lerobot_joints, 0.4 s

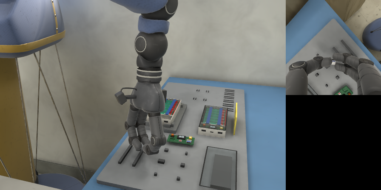R joints 103 56 -125 114 -73 -7 18, 630 -437 46, -3 -15 -99, -61 78 -10, 3, tips 0 -15 159, 15 7 159, -15 14 161. Torso joints 729. Base. Camera 739 -1048 433, -17 92 -36, 98 18 0
{"j1.pos": 102.7, "j2.pos": 56.3, "j3.pos": -125.1, "j4.pos": 114.3, "j5.pos": -73.1, "j6.pos": -7.1, "j7.pos": 18.3, "grip.pos": 2, "thumb_x.pos": 0.0, "thumb_y.pos": -14.8, "thumb_z.pos": 158.7, "index_x.pos": 15.2, "index_y.pos": 6.6, "index_z.pos": 158.5, "middle_x.pos": -15.2, "middle_y.pos": 14.1, "middle_z.pos": 160.9, "t1.pos": 728.6, "forward.pos": 0.0, "left.pos": 0.0, "turn_left.pos": 0.0}

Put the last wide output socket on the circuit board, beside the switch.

{"j1.pos": 102.8, "j2.pos": 49.3, "j3.pos": -126.5, "j4.pos": 115.3, "j5.pos": -71.1, "j6.pos": -14.9, "j7.pos": -10.4, "grip.pos": 0, "thumb_x.pos": 0.0, "thumb_y.pos": -11.3, "thumb_z.pos": 156.8, "index_x.pos": 15.2, "index_y.pos": 6.4, "index_z.pos": 158.4, "middle_x.pos": -15.2, "middle_y.pos": 9.8, "middle_z.pos": 159.1, "t1.pos": 729.1, "forward.pos": 0.1, "left.pos": 0.0, "turn_left.pos": 0.0}
